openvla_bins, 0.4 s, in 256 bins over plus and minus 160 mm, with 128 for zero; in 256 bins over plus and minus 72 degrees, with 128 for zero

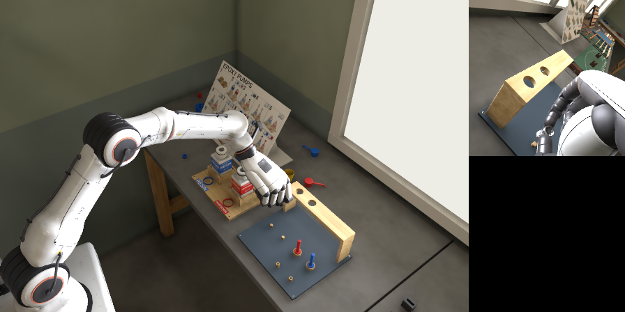R 122 149 1337, 5 75 65, 77 39 -50, 3, tips 25 47 154, 26 82 156, 9 62 94, -14 58 84, -30 58 76. Base. Camera 1942, -1 -73 -68

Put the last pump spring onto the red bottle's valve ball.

83 59 133 127 93 95 0 128 128 128 128 128 128 128 129 125 127 129 126 128 129 125 128 128 128
